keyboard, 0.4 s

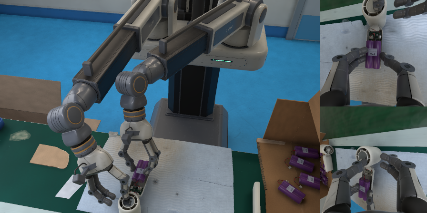R -118 684 387, 44 82 -36, -87 50 7, 30, tips 0 -24 146, 12 23 147, -12 23 147. L -62 689 479, 7 89 -46, -94 20 26, 28, tips 0 22 145, 12 -21 146, -12 -25 146. Camera 1503, 0 68 73, 100 1 0

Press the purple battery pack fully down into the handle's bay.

R> x2 L> d1 f2 s1 k1 j1 x15
